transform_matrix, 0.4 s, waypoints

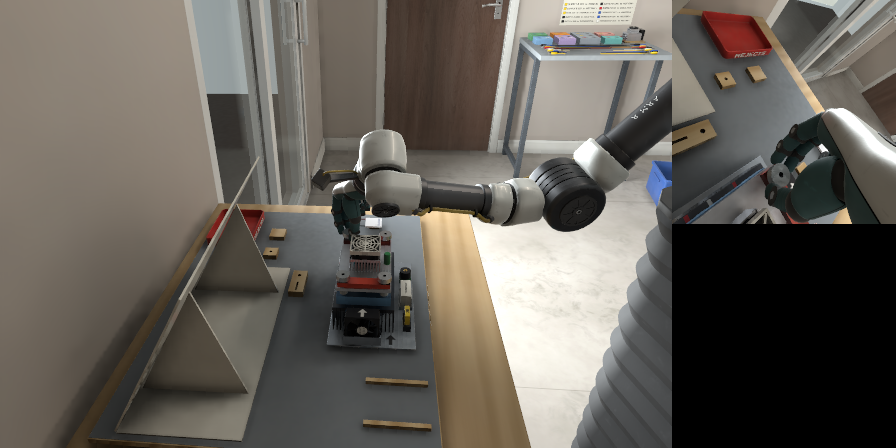R 536 -402 954, -1 0 -100, 22 -98 -1, 18, tips 16 30 125, 24 63 125, 6 63 125, -10 40 66, -22 40 60. Base. Camera 703 396 1466, -15 -84 -52, -98 19 -2
matrix: 0.975 0.221 -0.005 0.536 0.221 -0.975 0.004 -0.402 -0.004 -0.005 -1.000 0.954; gripper: 0.018; thumb: 0.016 0.030 0.125; index: 0.024 0.063 0.125; middle: 0.006 0.063 0.125; ring: -0.010 0.040 0.066; little: -0.022 0.040 0.060
base: 0.000 0.000 0.000

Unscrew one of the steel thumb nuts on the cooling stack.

matrix: 0.816 0.579 -0.004 0.536 0.579 -0.816 0.002 -0.402 -0.002 -0.004 -1.000 0.953; gripper: 0.001; thumb: 0.016 0.043 0.121; index: 0.023 0.058 0.124; middle: 0.006 0.059 0.123; ring: -0.010 0.040 0.063; little: -0.021 0.040 0.057
